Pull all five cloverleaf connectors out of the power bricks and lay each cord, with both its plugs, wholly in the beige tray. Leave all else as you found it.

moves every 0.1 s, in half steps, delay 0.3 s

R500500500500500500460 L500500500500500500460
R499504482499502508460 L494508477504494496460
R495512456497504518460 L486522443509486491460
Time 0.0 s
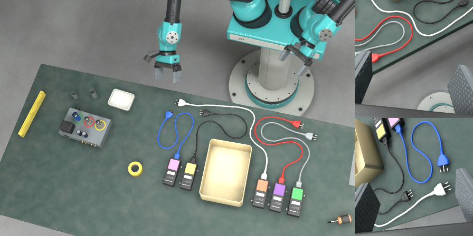C567 R437964487493564423423545545094 L563951489445564445438513577094

R494516443496504524466 L482530426511484489466
R496512454498504522500 L485526439509486491500
R497508462501504516500 L490520449507488492500
R495506463503504514500 L490516453506488494500
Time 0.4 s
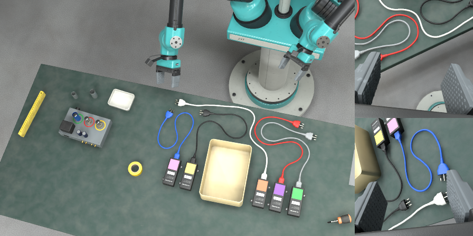C567 R436965481486562423420539546070 L561955481452568445434513574071

R495508461507504515500 L488518451506488494500
R494512453511506519500 L485524437509486491500
R494516445514506521500 L482528422511482489500
R495520437518506521500 L479532412511480491500
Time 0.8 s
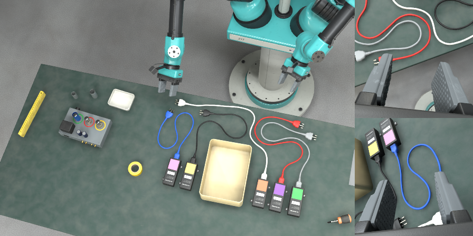C567 R436968472475560424417528548050 L558959470461574445428512568050

R493520435523506520500 L477536408513480491500
R495522433525504518500 L477538406513480491500
R495520433527502514500 L475536406513480493500
R497522434532500506500 L475534406512480495500
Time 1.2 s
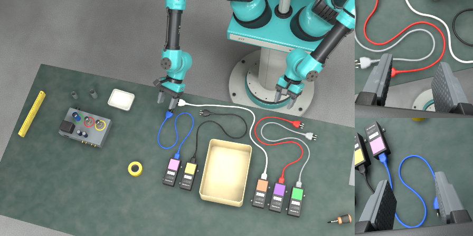C567 R434972460462564433417508555050 L554966452474581447420513559050

R497522434532498502500 L475536406510480495500
R499522436530492498500 L475536406510482497500
R499524436529490492500 L475536404512482499500
R499522440525486488500 L475534408510482501500
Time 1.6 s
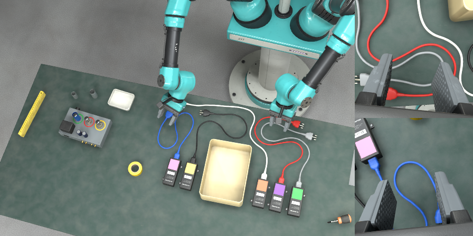C567 R433976445456574449417489555050 L548974431486587453413511547050

R501520440521482486500 L473536406510482501500
R502518444517480483500 L473534406510484503500
R502520446513478481500 L473536406508484507500
R500518448510476481500 L473534406505484508500
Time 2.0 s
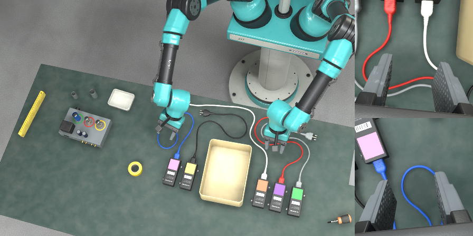C567 R434981431465586463412483544050 L543983411493592460407509536050

R502516450505476482500 L473534408505486508500
R502508468501484488500 L481522438504492506500
R501504488
L498496496
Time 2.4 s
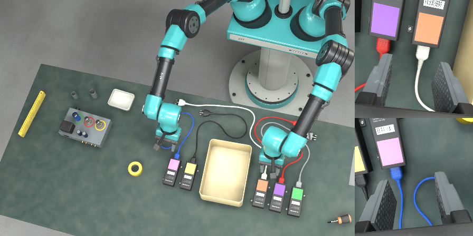C567 R434985419484593468404493527050 L537991390494594466403502524050

R500502500500500500500 L500500500
hold
L500502502500500500487
L496524522500502500500
L490552545500506500500
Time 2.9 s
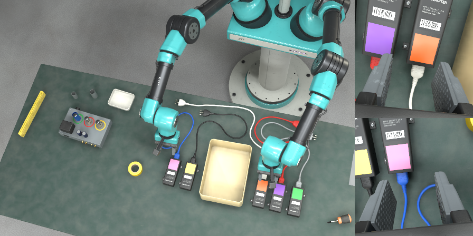C567 R434986416489594467403497523050 L535993384493594467403500522050

L490564547500506500500
L493560534500504500500
L495554514
L496544498500502500500
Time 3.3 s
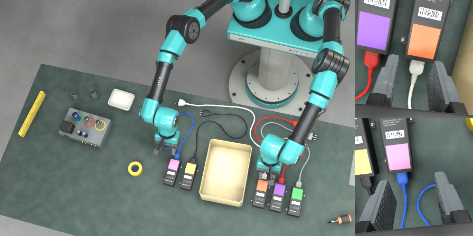C567 R434986416489594467403497523050 L534999390492594467403500524037

L498528494
hold
L500500500
L500500500500500500463
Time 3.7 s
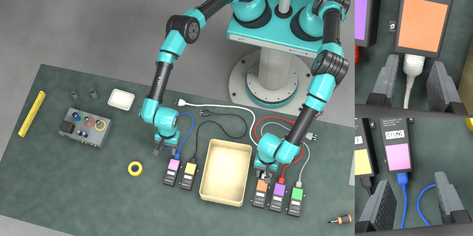C567 R434986416489594467403497523050 L533999393491594467404500526037

hold
hold
hold
hold
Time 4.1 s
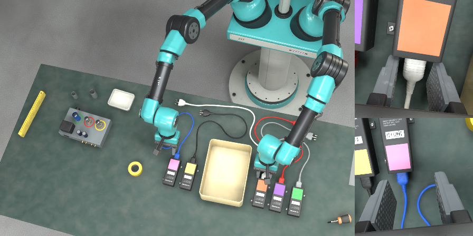C567 R434986416489594467403497523050 L533999393491594467404500527032

hold
L499500510
L503500518
L506500529
L505500535
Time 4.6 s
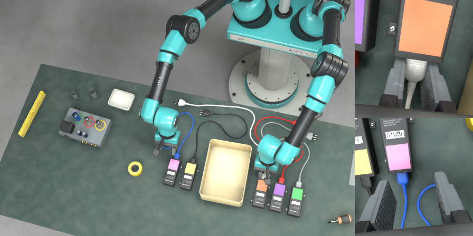C567 R434986416489594467403497523050 L533999393491594467404500527022

L504498524
hold
L500500500
hold
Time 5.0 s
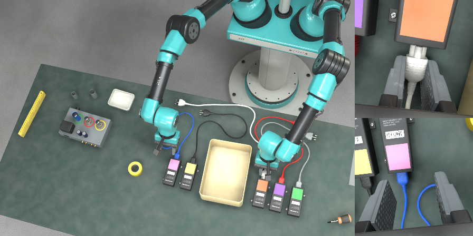C567 R434986416489594467403497523050 L534999397491594467404500527022

R504502500 L500494502
R526512498500506496500 L497456510498500502500
R546522496498510494500 L494414520496498504500
R536518497498506496500 L490396527492498505500
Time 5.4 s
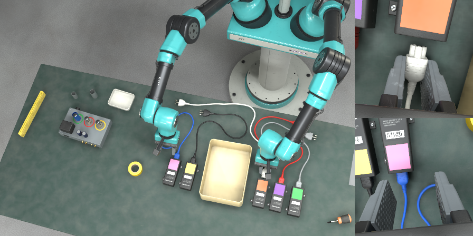C567 R435986416489594467403497523050 L534999398491594467404500527022

L485400533490498505500
L481400539487498507500
L477404542485498509500
L475406544483498511500
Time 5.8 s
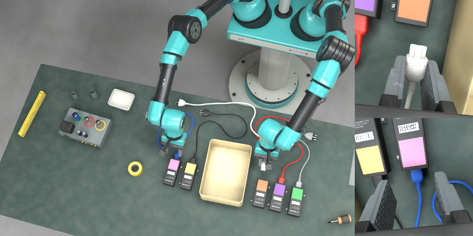C567 R441990416490594467404500527050 L532994403489592462403499526022

L470408548481498513500
L470408550481498513500
L468412552481498513500
L466412554479498512500
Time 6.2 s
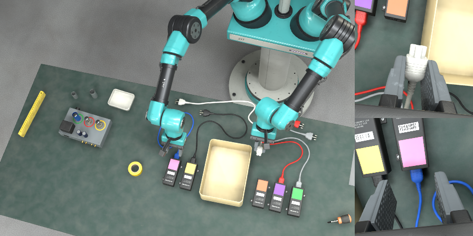C567 R441990416491594467404500527050 L527972412483586451403495524022

L466412554479498514500
L466412556479496516500
L463414557477498514500
L462416557477498514500
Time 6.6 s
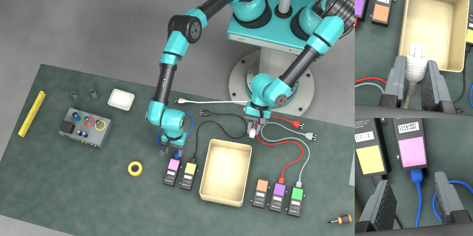C567 R441990416491594467404500527050 L520952424476575438404489524022

L463418557477498516500
L461416559477498516500
L461416561477498516500
L461418561475498518500
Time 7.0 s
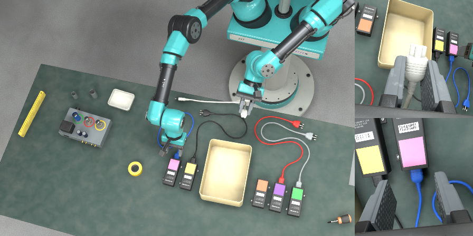C567 R441989416491594467404500527050 L512933437469559426405482525022

L461416561475498518500
L463414559475498518500
L465412558473498518500
L466410556473500518500
